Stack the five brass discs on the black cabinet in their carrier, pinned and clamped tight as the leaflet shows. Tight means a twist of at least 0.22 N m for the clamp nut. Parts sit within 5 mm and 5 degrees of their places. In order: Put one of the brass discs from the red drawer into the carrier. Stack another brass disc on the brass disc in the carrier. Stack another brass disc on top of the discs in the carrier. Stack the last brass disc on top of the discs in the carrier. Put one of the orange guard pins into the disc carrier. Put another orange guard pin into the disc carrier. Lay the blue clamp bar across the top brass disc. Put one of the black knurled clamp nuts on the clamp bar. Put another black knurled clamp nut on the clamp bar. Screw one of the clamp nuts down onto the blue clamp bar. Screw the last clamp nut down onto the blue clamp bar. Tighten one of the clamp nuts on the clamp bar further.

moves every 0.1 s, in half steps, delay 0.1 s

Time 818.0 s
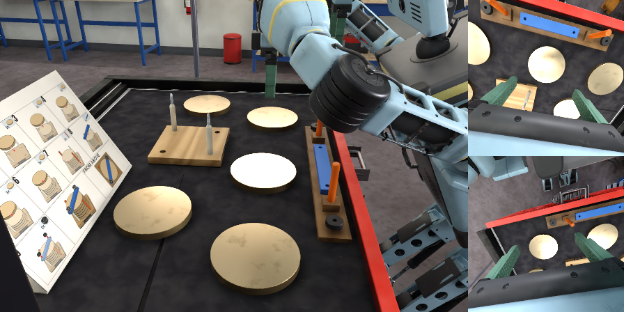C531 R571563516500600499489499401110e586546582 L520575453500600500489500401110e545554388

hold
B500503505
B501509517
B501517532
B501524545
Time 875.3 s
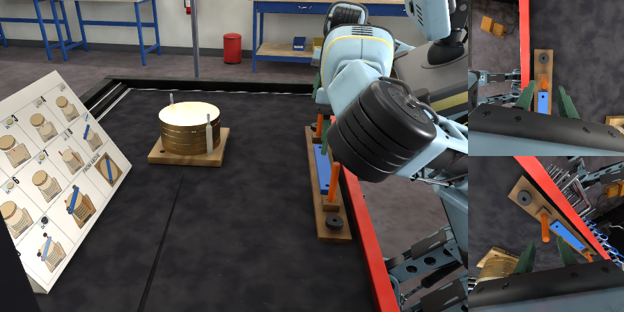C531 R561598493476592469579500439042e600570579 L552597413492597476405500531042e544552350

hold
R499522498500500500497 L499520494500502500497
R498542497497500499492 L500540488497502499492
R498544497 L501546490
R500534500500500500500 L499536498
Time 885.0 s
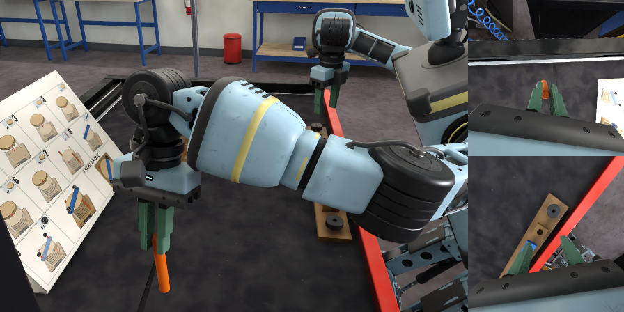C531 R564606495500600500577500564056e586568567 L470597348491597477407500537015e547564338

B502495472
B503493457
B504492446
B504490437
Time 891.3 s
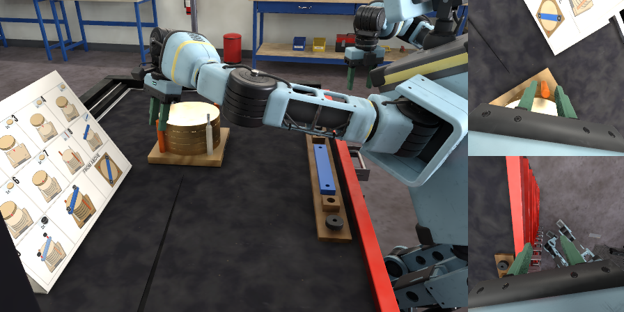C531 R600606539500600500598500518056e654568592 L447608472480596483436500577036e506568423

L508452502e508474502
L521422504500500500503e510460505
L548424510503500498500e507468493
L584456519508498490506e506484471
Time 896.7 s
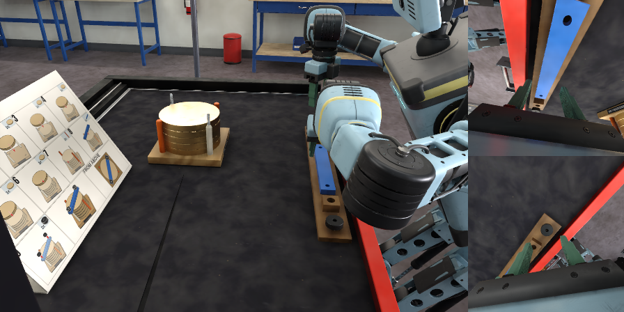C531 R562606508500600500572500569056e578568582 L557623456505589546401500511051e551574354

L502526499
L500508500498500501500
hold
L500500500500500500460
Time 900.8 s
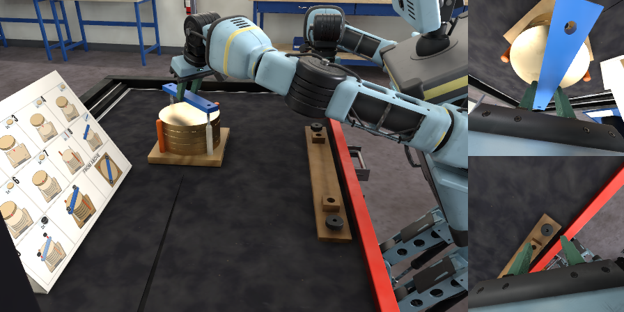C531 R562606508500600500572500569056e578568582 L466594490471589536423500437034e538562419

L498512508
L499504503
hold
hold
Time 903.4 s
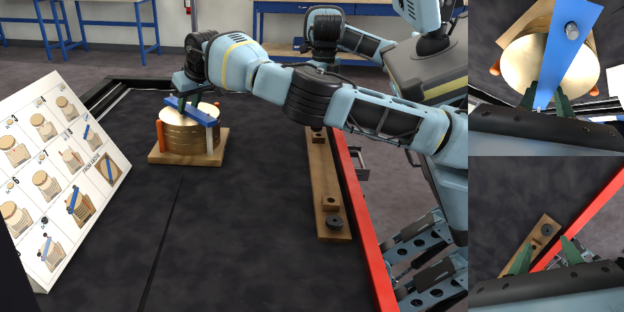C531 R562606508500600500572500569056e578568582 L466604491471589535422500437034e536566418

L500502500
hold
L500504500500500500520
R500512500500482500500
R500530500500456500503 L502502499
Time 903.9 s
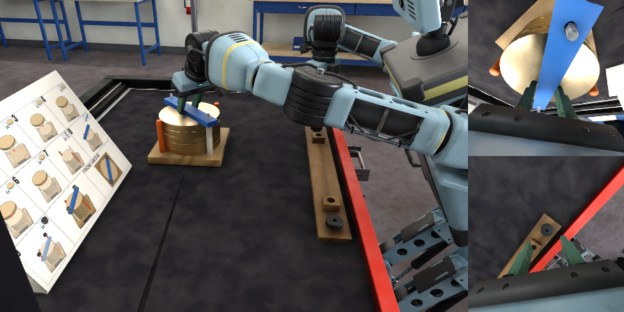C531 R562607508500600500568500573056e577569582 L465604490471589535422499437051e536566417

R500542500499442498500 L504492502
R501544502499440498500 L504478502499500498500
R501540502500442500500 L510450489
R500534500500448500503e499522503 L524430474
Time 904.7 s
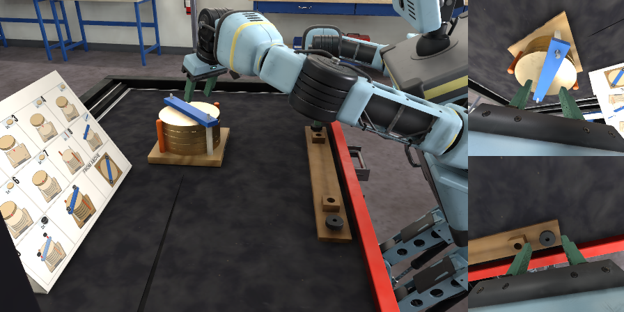C531 R562620508500600500511500599059e576580583 L478591476471591529429500430054e539556399

R500500500 L578504417491478489500
L579504414491476489500
L579514414493476488503
L578524417493476488500e530494423
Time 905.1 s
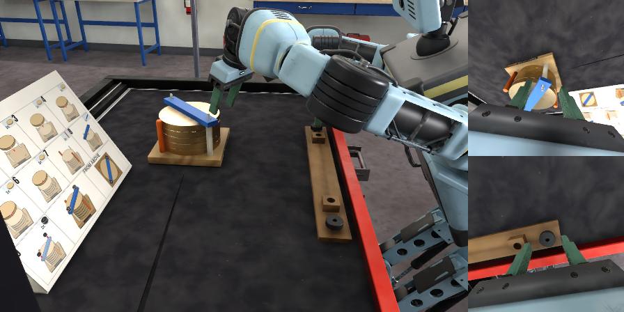C531 R562620508500600500510500599059e576580583 L493591460472594520440499420054e542552384

L575534419492476486500e532498429
L574538422493476485500e531506432
L575540419494476487500e533514431
L575542419494476487500e535516431
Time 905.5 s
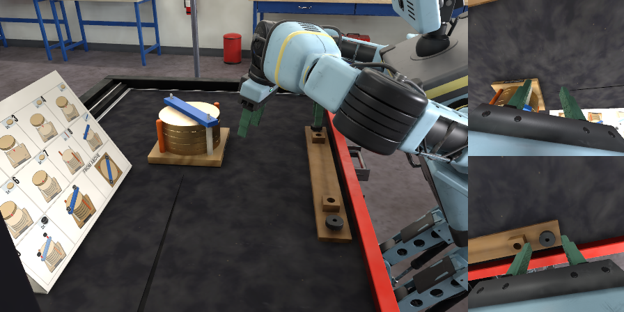C531 R562620508500600500511500599059e576580583 L511600441479597510458500409057e551553363

L574540422494476487500
L575540424496476486500
L576542421496476486500
L576540421496476486500
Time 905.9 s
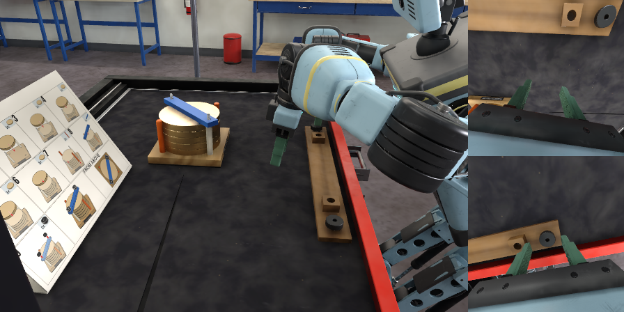C531 R562620508500600500511500599059e576580583 L528608423486599504474500403057e560559348

L577540423496476486500e557532437
L577540423498476485500e561546439
L573538427498478485500e561562439
L564534433499480487500e563556450
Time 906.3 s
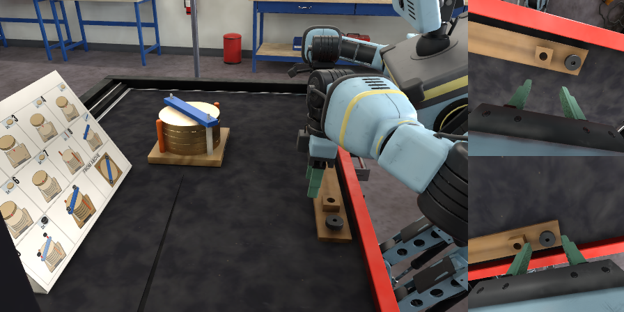C531 R562620508500600500511500599059e576580583 L542616409494600501490500401057e570566337

L550526448499484491500
L532516469499490494500
L517508485
L506504494499498498500
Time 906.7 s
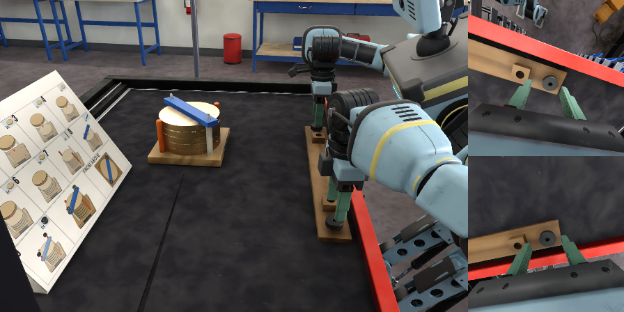C531 R562620508500600500511500599059e576580583 L552621399500600500500500400057e582576329

hold
hold
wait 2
R503520501498500501496 L495516491499500498497
R507538503499500503491 L492532486496500498493
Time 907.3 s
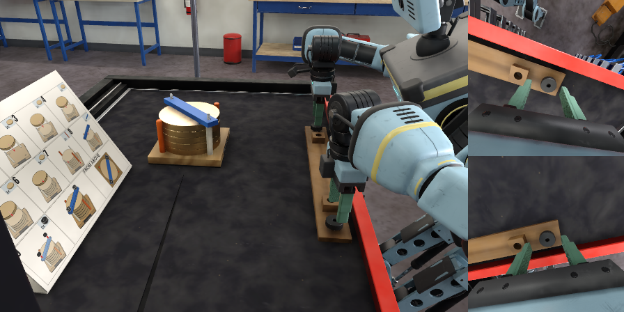C531 R562620508500600500511500599059e576580583 L552621399500600500500500400057e583576328

R505542504 L494540490
R501532502498500501460 L496538498499500498460
R500518500498500501460 L500524500500500500460
R500506500500500500464 L500508500500500500464
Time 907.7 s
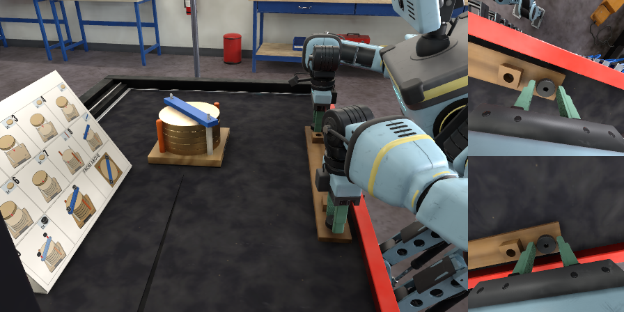C531 R563628508499600499511501599036e578585584 L550629397502600498500498400035e583579328

hold
R500504500
R500496500 L500496500
R500484500 L500484500
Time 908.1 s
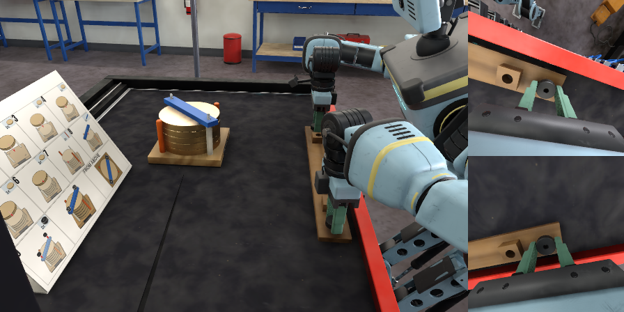C531 R563628508499600499511501599035e577585584 L551629397502600498500498400035e583579328

R500466500 L500466500
R500450500 L496454505500496500500
R500438500500508500500e500458496 L470452532500478500500
R500432500502516499500e504438495 L442454559500458500500e427442549
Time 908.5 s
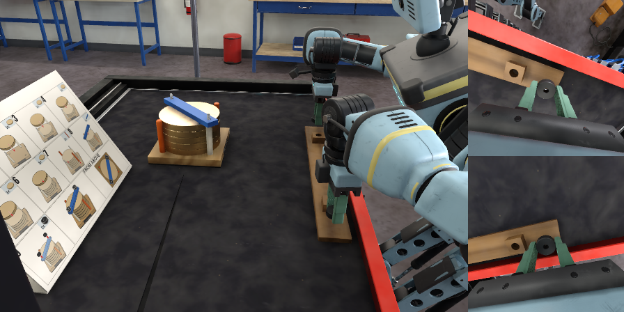C531 R563618508499600499513501599035e577579584 L548620399502600498508498400035e579575331

R498434501501516497500 L430456573500450500500
R498440501501514497500e507446493 L428456574501448502500
R500460500500510500500 L430458573501448502500
R502476499500506500500 L430456573501448502500
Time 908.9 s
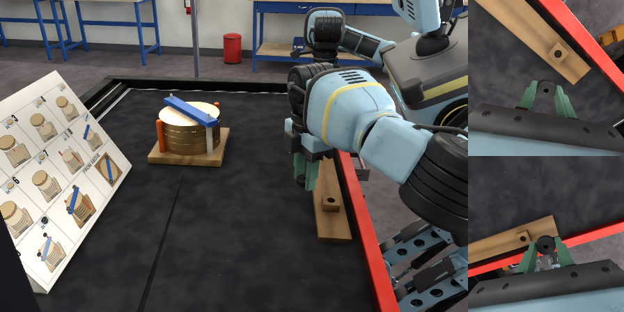C531 R563605509500600500523500597035e579568583 L533610415502600499545498411035e562562345

L428458574501448502500
L428456574501448502500
R498500501 L428456574501448502500e461456585
L430458573499450503500
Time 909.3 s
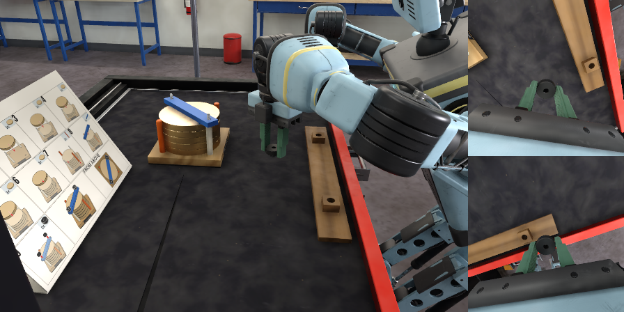C531 R563604509500600500524500597035e578567582 L517601432503600500576498435035e551553363

L429458572499450503500
L427460573501448502500
L425468574501448502500
L426478575499450503500
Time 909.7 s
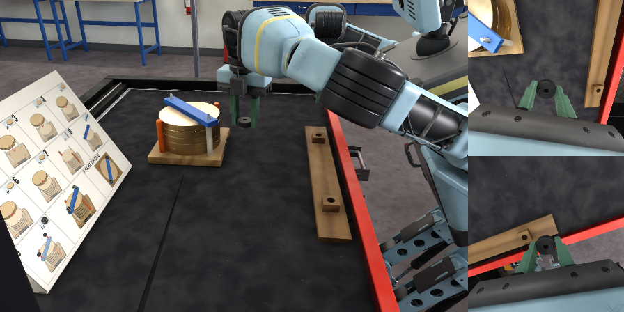C531 R563604509500600500524500597035e578567582 L501592448502600500595498469035e544548385

L431488571498452501500
L433496567498454501500e488508615
L439506561499458503500e492516610
L447516551499460503500e496526601
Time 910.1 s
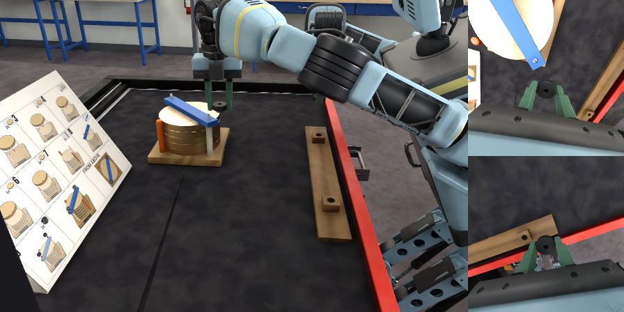C531 R563604509500600500524500597035e578567582 L487591463501600500600499503035e541550410

L461518536499466503500
L476512522499478503500
L487506510500490500500
hold
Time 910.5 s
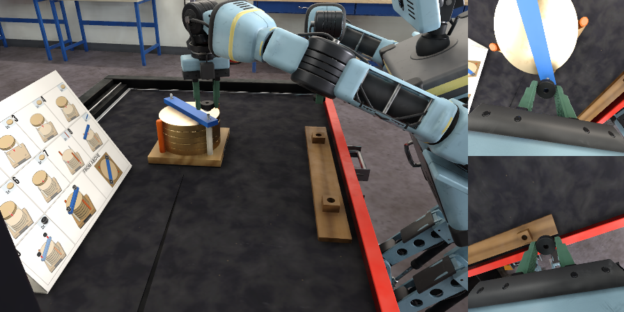C531 R563604509500600500524500597035e579567582 L481594469501600500598499521035e541554423

hold
hold
hold
L504506502
L507510503
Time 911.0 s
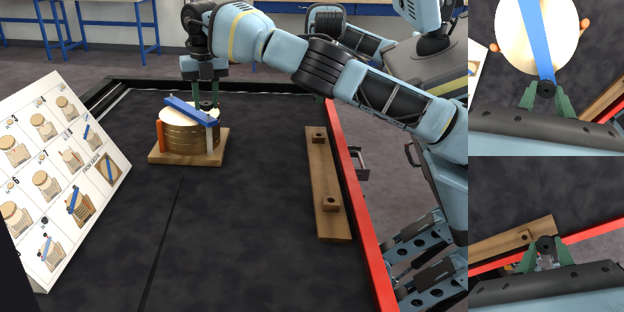C531 R563604509500600500524500597035e579567582 L481594469501600500598499521035e541555423

L504508502
L501504502
hold
hold
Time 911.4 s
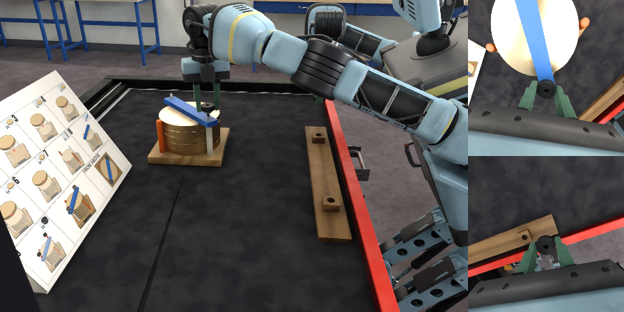C531 R563604509500600500524500597035e579567582 L482595470501600500598499521035e541555422

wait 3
L500502500
L499502503
L499504503501500502500
L501504502
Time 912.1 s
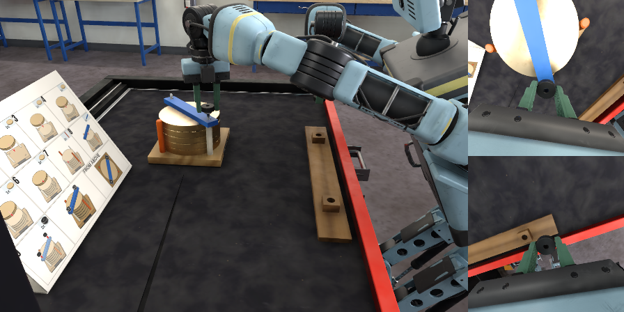C531 R563604509500600500524500597035e579567582 L482596470501600500598499521035e541555422

L502504499
L499504498
L497508499
L498510501
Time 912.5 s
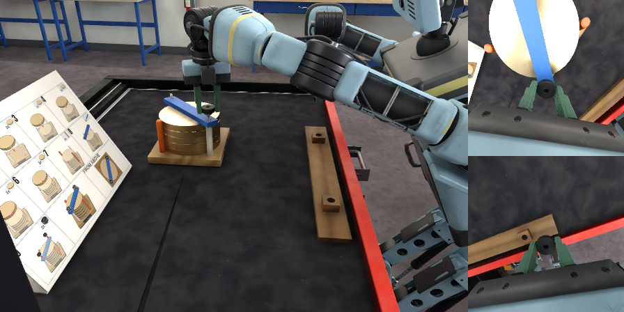C531 R563604509500600500524500597035e579567582 L482597470500600501598500521035e541555421

L500516500
L498518501
hold
R500500500 L499502503
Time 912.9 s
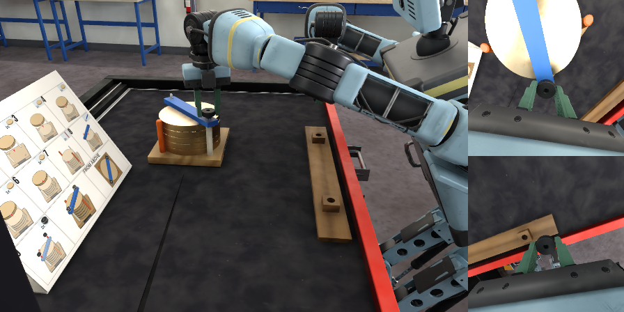C531 R563604509500600500524500597035e579567582 L482599470500600500598500521035e540556420

hold
hold
L498502501500550500500
L500502500500600500500
L500502500501618502500e497502495
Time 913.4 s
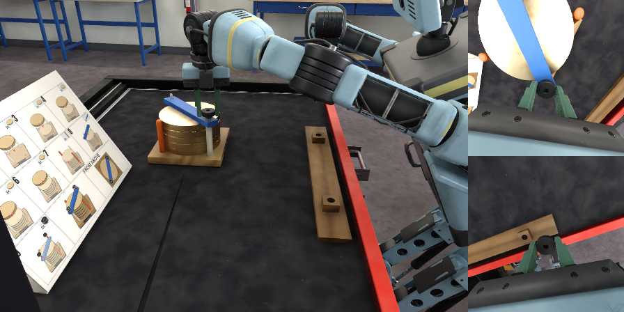C531 R563604509500600500524500597035e578567582 L482599470500600500599500485035e540557420

L500502500501620502500
L500502500501620502500
L500502500500620500500e500504500
L500502500500620500500
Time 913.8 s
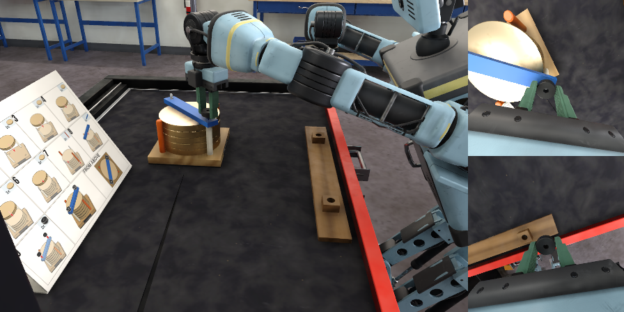C531 R563604509500600500524500597035e578567582 L482599470500600500550500414035e539557420

L502502499501620502500
L502502499500620500500
L502502499500620500500e497506499
L502502499500620500500
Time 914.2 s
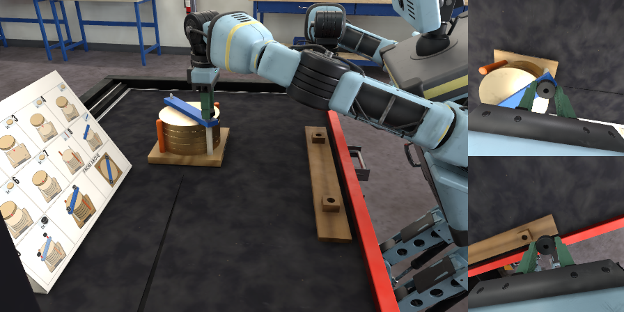C531 R563604509500600500524500597035e578567582 L482599470500600500463500407035e539559419

L502502499500618500500
L502502499500616500500e499502498
L501502497500614500500
L501502497500614500500
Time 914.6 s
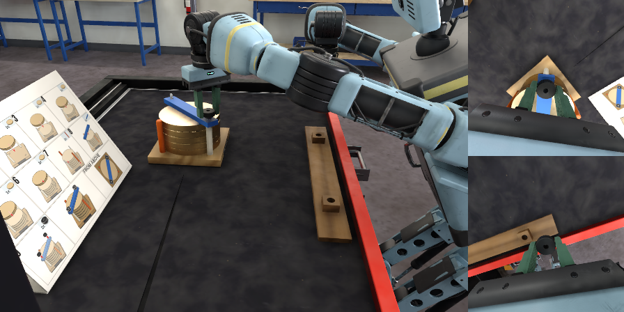C531 R563604509500600500524500597035e578567582 L482599470500600501405500469035e538560419

L501502497500614500500
L501502497500614500500e500500500
L501504497501612502500
L501504497501612502500
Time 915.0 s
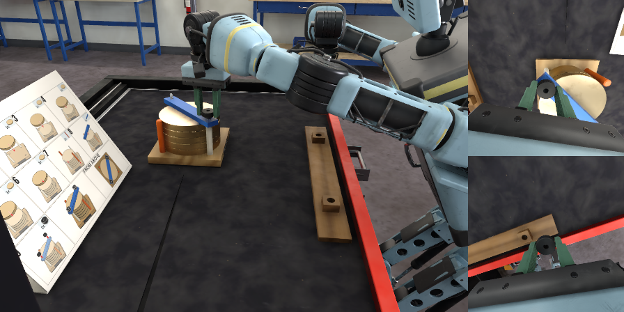C531 R563604509500600500524500597035e578567582 L482599470500600501414500551035e538560419

L499502498500614500500
L499502498500614500500e501502502
L499502498501614502500
L499502498501612502500
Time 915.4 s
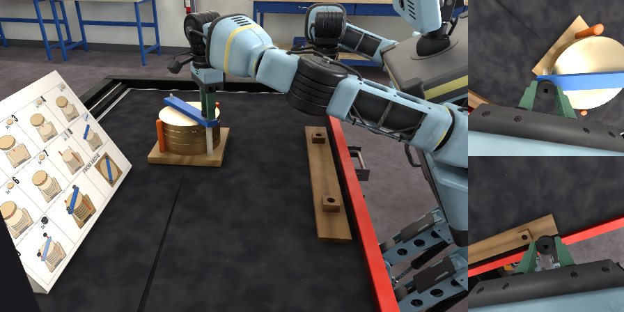C531 R563604509500600500524500597035e578567582 L482599470500600500483500599035e538561419

L499502498501612502500
L499504498500570500510
L499502498500482500500e502496496
L500502500500414500500
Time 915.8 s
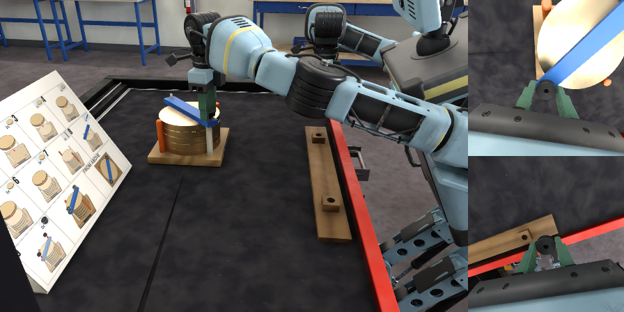C531 R563604509500600500524500597035e578567582 L482600470500600500524500597045e538562419

L500498500500388500500
L501498502500386500500e502496499
L500500500500386500500
L500500500499386498500e505492501
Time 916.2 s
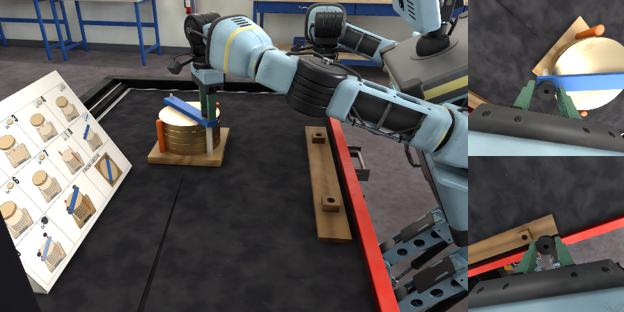C531 R563604509500600500524500597035e578567582 L482599470500600500443500582045e538561418

L500500500501386497500
L500498500500388500500
L500500500500386500500
L500500500499386498500e504494502
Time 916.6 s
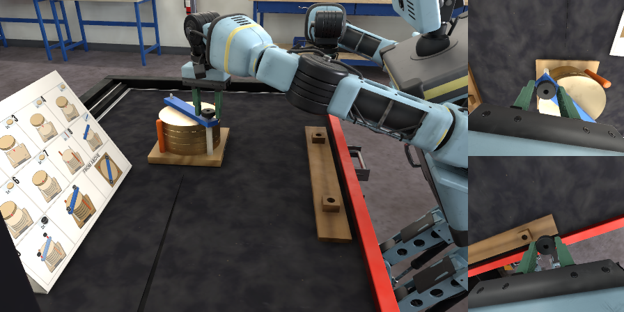C531 R563604509500600500524500597035e578567582 L482599470500600501401500510045e538561418

L500500500499388498500
L500498500500388500500
L500500500500384500500
L500500500499382498500e503494505
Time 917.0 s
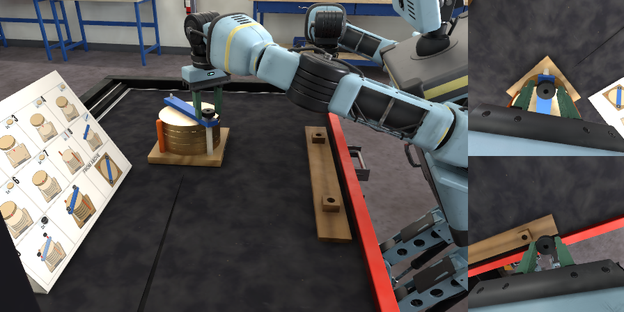C531 R563604509500600500524500597035e578567582 L482599470500600501427500431045e538560418

L501500502499382498500
L500500500500380500500
L499502498500382500500e502492499
L499500498500382500500
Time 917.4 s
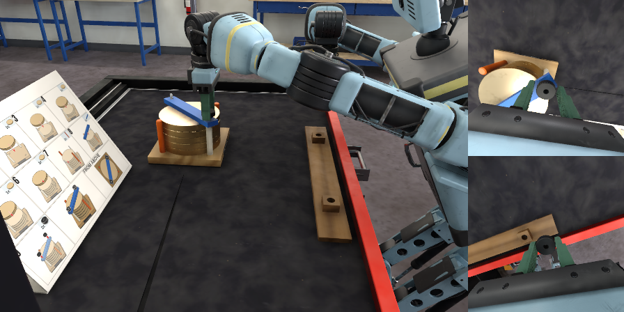C531 R563604509500600500524500597035e578567582 L482600470500600500508500400045e539558419

L501498502500380500500
L501500502501382497500
L500500500501382497500e504494502
L499500498500382500500
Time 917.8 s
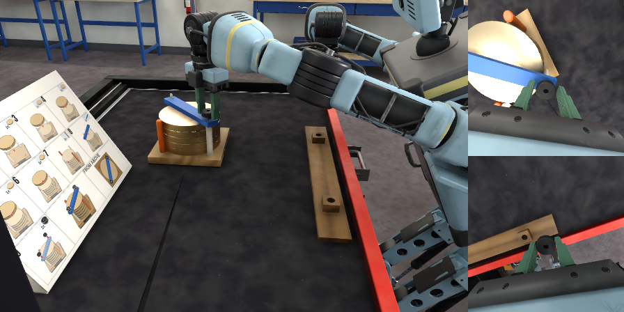C531 R563604509500600500524500597035e578567582 L482599470501600501583500444045e539557419

L500498500498382501500
L500500500500384500500e502490503
L500500500500420500500
L500500500500466500500
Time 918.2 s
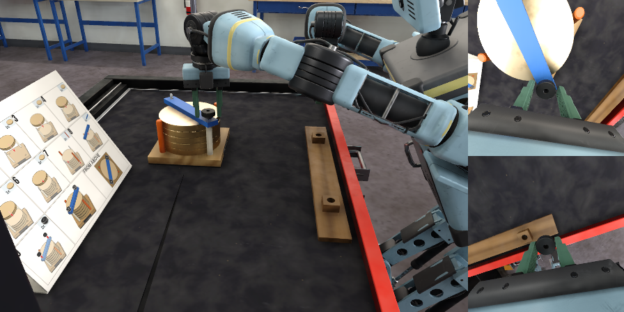C531 R563604509500600500524500597035e578567582 L482599470500600500598500519045e540556419

hold
hold
L500500500500552500477
L500500500500602500500
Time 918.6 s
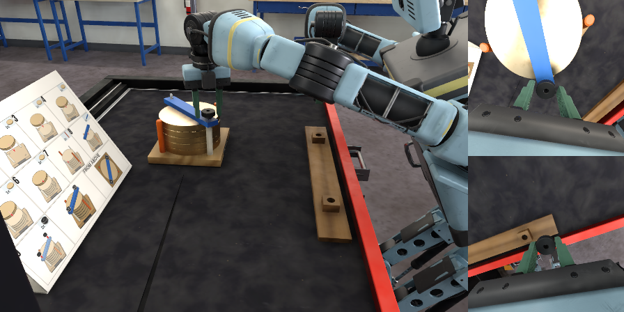C531 R563604509500600500524500597035e578567582 L482599470500600500600500507039e540556420

L500500500500618500500e500504500
L500500500501618502500
L500500500501618502500
L500500500500620500500
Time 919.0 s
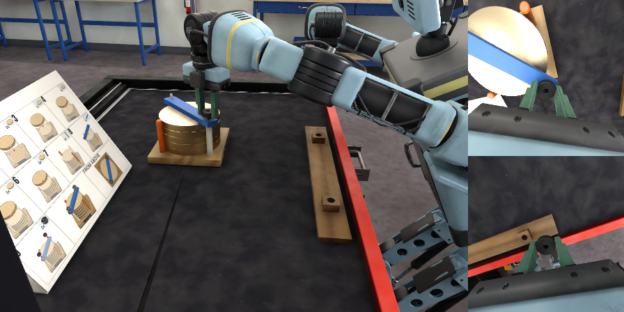C531 R563604509500600500524500597035e578567582 L482599470500600500568500427033e539557419

L500500500500620500500e500504500
L500500500501618502500
L502500499501620502500
L502500499500620500500
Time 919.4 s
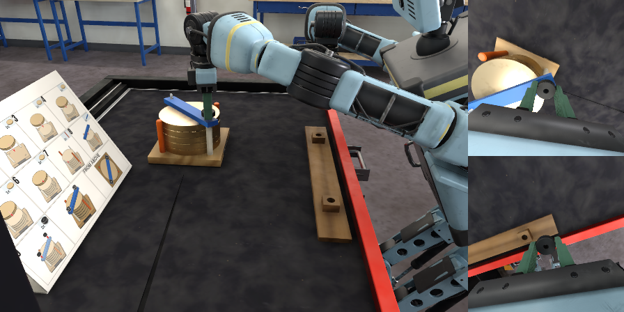C531 R563604509500600500524500597035e578567582 L482599470500600500486500401033e539559419

L502500499502620499500e500502500
L502502499502620499500
L502502499500616500500
L502502499500614500500
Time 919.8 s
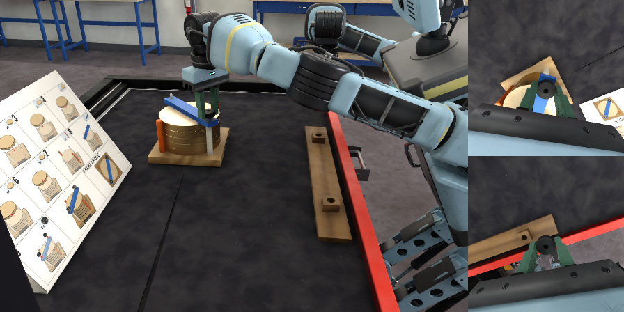C531 R563604509500600500524500597035e578567582 L482599470500600500414500449033e538560419

L501502497502614499500e500504496
L501502497502614499500
L501502497500614500500
L501502497501614502500e495502496
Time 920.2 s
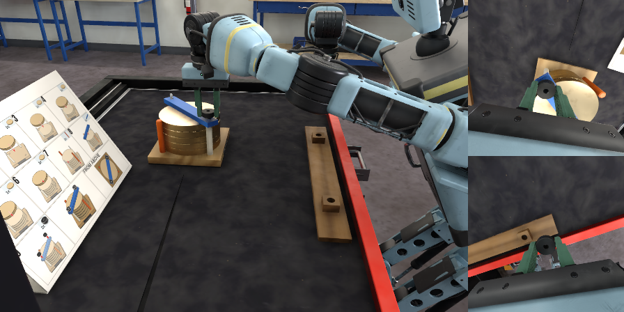C531 R563604509500600500524500597035e578567582 L482599470500600500405500532033e538561419

L501502497500614500500
L499502498500614500500
L499502498501612502500e498500497
L499502498501612502500
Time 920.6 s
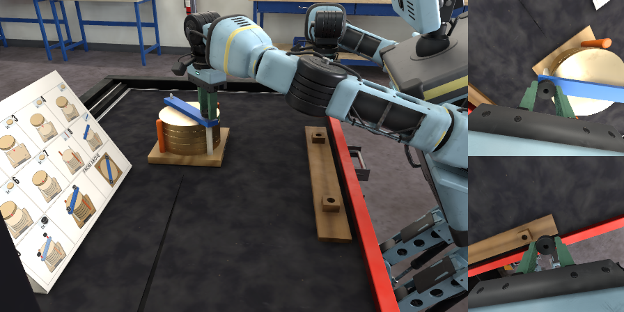C531 R563604509500600500524500597035e578567582 L482599470500600500452500588033e538562419

L499502498502614499500
L499502498502614499500
L499502498503570501511
L499502498500482500500e503494493
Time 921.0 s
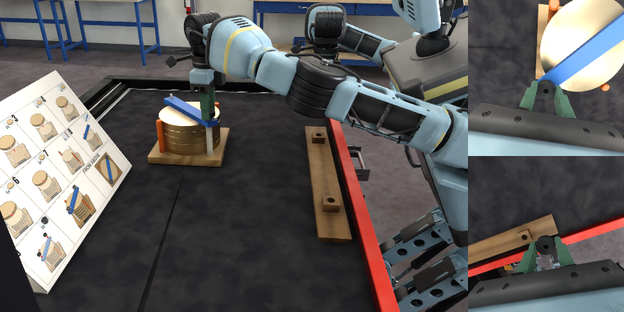C531 R563604509500600500524500597035e578567582 L482599470500600500534500594035e538563419

L500502500500414500500
L501498502502390499500
L501500502502386499500
L500498500500386500500e502492499
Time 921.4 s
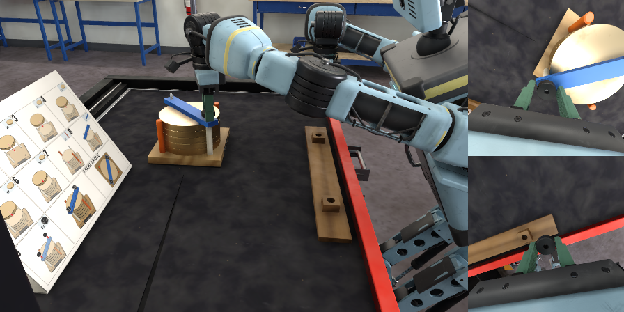C531 R563604509500600500524500597035e578567582 L482600470500600501462500593044e538562418

L500500500499386498500
L500500500499386498500
L501500502500386500500
L500500500500386500500e500490500
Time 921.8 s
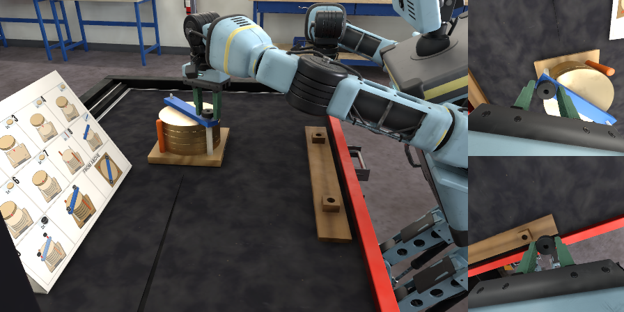C531 R563604509500600500524500597035e578567582 L482600470500600501405500531044e538561418

L500500500499386498500
L501500502499386498500
L500500500500388500500
L499500498500386500500e502492496
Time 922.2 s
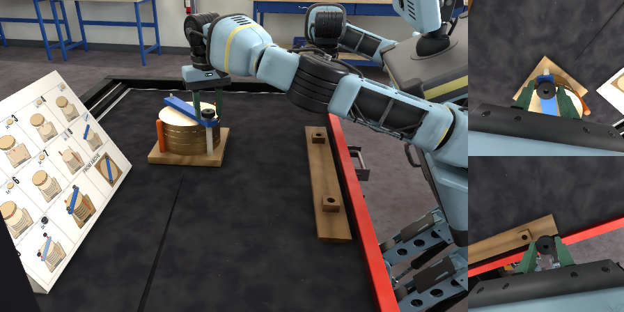C531 R563604509500600500524500597035e578567582 L482600470500600500414500449044e538560419

L499498498500382500500
L501498502499380498500
L501500502499380498500e504494502
L500502500500382500500
